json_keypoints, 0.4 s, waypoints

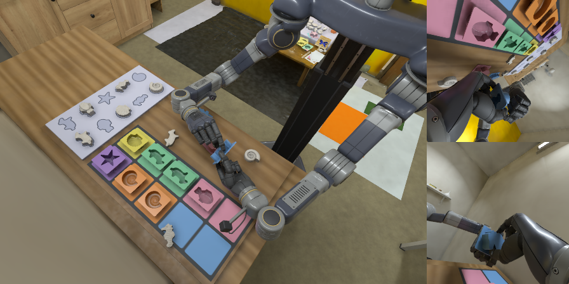R 503 -137 188, 24 87 -42, 26 36 89, 21, tips 15 22 124, 15 71 125, 6 45 63, -10 43 56, -22 42 51. L 523 -126 175, -35 -84 41, 17 37 91, 28, tips 15 -17 124, 15 -76 125, 6 -43 71, -10 -41 63, -21 -40 57. Base. Camera 819 42 783, -45 -30 -84, -63 78 6
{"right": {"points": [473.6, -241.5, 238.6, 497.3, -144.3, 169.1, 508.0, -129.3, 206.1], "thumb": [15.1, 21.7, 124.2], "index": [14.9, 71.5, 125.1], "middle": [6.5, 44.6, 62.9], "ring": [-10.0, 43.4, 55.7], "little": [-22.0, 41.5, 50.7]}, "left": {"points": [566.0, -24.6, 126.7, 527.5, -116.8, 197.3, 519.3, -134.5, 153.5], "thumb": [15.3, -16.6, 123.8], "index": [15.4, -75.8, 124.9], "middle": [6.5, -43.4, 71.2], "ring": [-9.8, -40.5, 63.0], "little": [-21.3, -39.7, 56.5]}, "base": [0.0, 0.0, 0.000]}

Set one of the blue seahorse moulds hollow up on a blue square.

{"right": {"points": [473.9, -240.2, 238.1, 497.7, -142.9, 168.8, 508.3, -128.1, 205.4], "thumb": [14.6, 21.0, 124.2], "index": [14.9, 72.0, 125.6], "middle": [6.5, 44.7, 62.8], "ring": [-10.1, 43.6, 55.5], "little": [-21.6, 41.5, 50.6]}, "left": {"points": [566.3, -22.2, 126.0, 526.3, -117.9, 188.2, 521.2, -128.8, 161.1], "thumb": [16.2, -31.3, 122.0], "index": [16.4, -62.3, 123.1], "middle": [6.5, -43.5, 66.8], "ring": [-9.8, -40.5, 59.5], "little": [-20.3, -40.7, 54.6]}, "base": [0.0, -0.2, 0.000]}
